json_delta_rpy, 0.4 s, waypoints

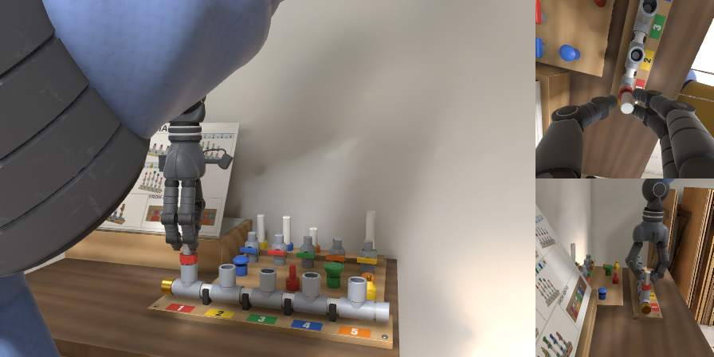R 536 45 956, 0 1 -100, -91 -41 -1, 22, tips 0 -23 176, 15 21 178, -15 21 178. Camera -35 -471 1168, 85 51 -14, 51 -86 -1

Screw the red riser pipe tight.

{"arm": {"position": {"x": -1.9, "y": 1.8, "z": 0.9}, "rotation": {"roll": 0.0, "pitch": 0.1, "yaw": 44.8}, "thumb": {"thumb_x": 0.0, "thumb_y": 0.6, "thumb_z": -0.4}, "index": {"index_x": 0.0, "index_y": -0.5, "index_z": 0.0}, "middle": {"middle_x": 0.0, "middle_y": 0.2, "middle_z": 0.1}}}
